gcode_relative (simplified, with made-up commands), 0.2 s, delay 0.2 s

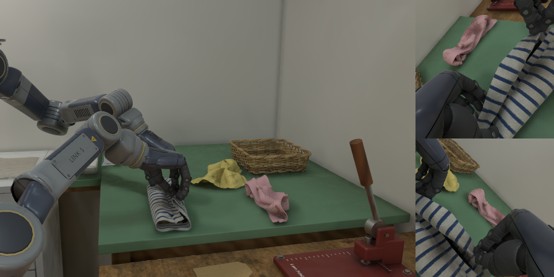R 521 -34 75, 32 12 -94, 88 33 34, 0, tips 15 42 125, 22 51 126, 3 47 125, -12 46 122, -28 49 109. L 512 124 49, 4 -2 -100, -93 37 -5, 30, tips 15 -24 125, 21 -69 126, 4 -70 125, -13 -70 121, -27 -72 109. Base. Camera 372 -865 385, 25 94 -21, 97 -26 2

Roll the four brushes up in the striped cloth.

T2 G91 G1 X0.0 Y0.0 Z0.0 A0.0 B0.0 C0.0 S14.0
T2 M100 (thumb) 0.1 -2.5 0.0
T2 M100 (index) 0.0 3.5 0.0
T2 M100 (middle) 0.0 3.0 0.0
T2 M100 (ring) 0.0 3.1 0.0
T2 M100 (little) 0.0 3.0 0.0
